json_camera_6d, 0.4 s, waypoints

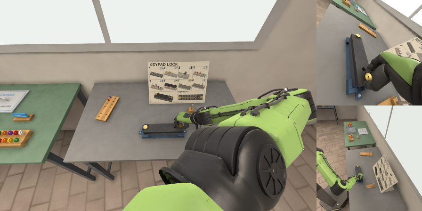R 138 123 810, 1 56 83, -82 -47 33, 20, tips 15 29 124, 24 66 125, 6 64 125, -10 40 66. Base. Head -46 52. Camera 787, 0 -62 -78
{"arm": {"position": [0.138, 0.123, 0.810], "rotation": [-0.573, 0.682, -0.454, -0.819, -0.471, 0.328], "gripper": 0.020, "thumb": [0.015, 0.029, 0.124], "index": [0.024, 0.066, 0.125], "middle": [0.006, 0.064, 0.125], "ring": [-0.010, 0.040, 0.066]}, "base": [0.000, 0.000, 0.000], "head": [-0.799, 0.900]}

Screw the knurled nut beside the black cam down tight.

{"arm": {"position": [0.137, 0.123, 0.811], "rotation": [-0.790, 0.483, -0.379, -0.613, -0.626, 0.481], "gripper": 0.001, "thumb": [0.016, 0.046, 0.119], "index": [0.023, 0.058, 0.123], "middle": [0.006, 0.058, 0.122], "ring": [-0.010, 0.040, 0.061]}, "base": [0.000, 0.000, 0.000], "head": [-0.798, 0.900]}
